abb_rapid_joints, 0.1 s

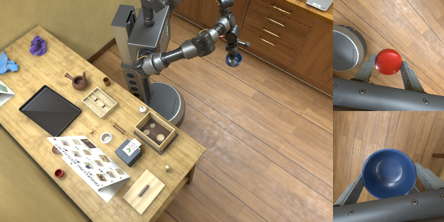R joints 122 -4 -112 78 -71 22 -6, 588 3 227, 24 -1 -97, -3 -100 0, 103. L joints 111 48 -121 111 -71 7 61, 486 359 63, 0 0 -100, 100 2 0, 53. Torso joints 654. Base. Camera 451 -1072 1453, -15 44 -88, 97 22 -5
T_ROB_R: MoveAbsJ [121.9,-4.3,-111.8,77.9,-71.4,22.2,-6.0], vmax, fine, tool0;
T_ROB_R: g_MoveTo 102.9;
T_ROB_L: MoveAbsJ [110.7,47.9,-121.2,110.5,-70.5,7.4,61.4], vmax, fine, tool0;
T_ROB_L: g_MoveTo 52.9;
Set_torso [653.9];
Set_base [0.0,0.0,0.0];

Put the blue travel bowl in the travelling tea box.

T_ROB_R: MoveAbsJ [121.9,-4.1,-111.8,78.0,-71.3,22.2,-6.2], vmax, fine, tool0;
T_ROB_R: g_MoveTo 99.0;
T_ROB_L: MoveAbsJ [110.6,47.6,-121.1,110.4,-70.6,7.4,61.6], vmax, fine, tool0;
T_ROB_L: g_MoveTo 49.0;
Set_base [-0.4,0.0,-3.3];
